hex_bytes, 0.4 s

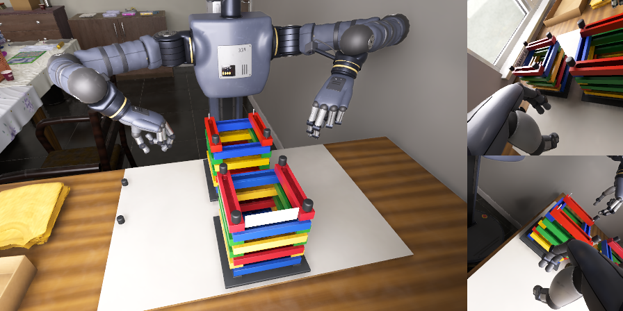R -214 410 577, 0 100 1, 94 0 33, 30, tips 15 24 124, 24 69 125, 7 69 125, -10 40 66, -21 39 59. L 218 356 580, -1 100 0, 57 0 82, 41, tips 15 -19 124, 24 -74 125, 6 -75 125, -10 -41 66, -21 -39 59. Base. Camera 564, 0 61 79, 100 0 0

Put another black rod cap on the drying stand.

977465A9B8087E25EBAEE80080080080080080080080080080080080080080080080080080080080080091E800800800800800800800800800800800800800800800800800800
